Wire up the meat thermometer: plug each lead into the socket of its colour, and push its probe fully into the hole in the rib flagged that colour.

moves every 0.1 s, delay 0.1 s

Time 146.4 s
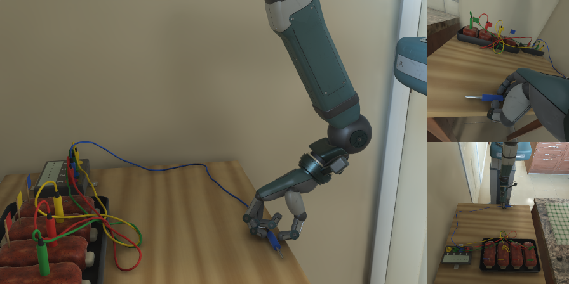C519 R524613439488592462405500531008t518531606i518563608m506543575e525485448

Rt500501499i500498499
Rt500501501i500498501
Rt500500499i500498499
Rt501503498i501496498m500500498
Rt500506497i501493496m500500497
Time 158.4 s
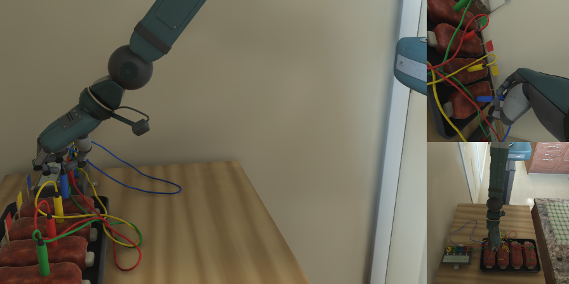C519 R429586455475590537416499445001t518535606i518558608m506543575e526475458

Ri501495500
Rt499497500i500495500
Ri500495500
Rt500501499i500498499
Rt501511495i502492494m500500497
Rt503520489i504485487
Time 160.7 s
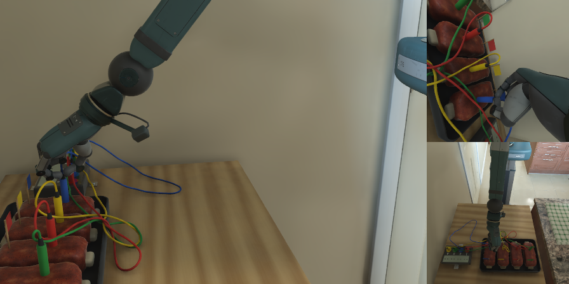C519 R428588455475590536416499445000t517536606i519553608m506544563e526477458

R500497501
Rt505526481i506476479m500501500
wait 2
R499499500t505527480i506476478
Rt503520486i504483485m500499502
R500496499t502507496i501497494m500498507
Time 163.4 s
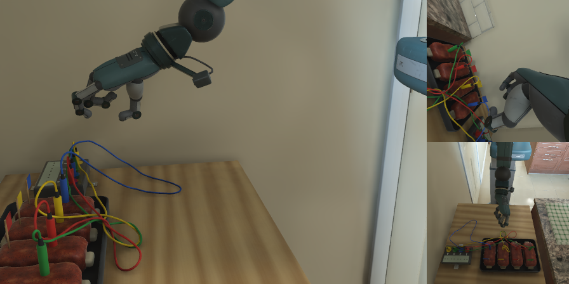C519 R452559448463589527415479451029t516516607i516578608m506543574e545444456

hold
hold
hold
hold
hold
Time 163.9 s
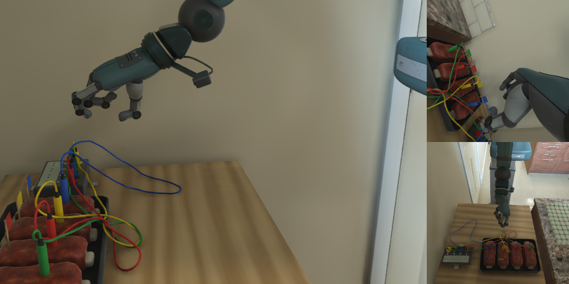C519 R452559448463589527415479451029t516516607i516578608m506543574e545444456

done
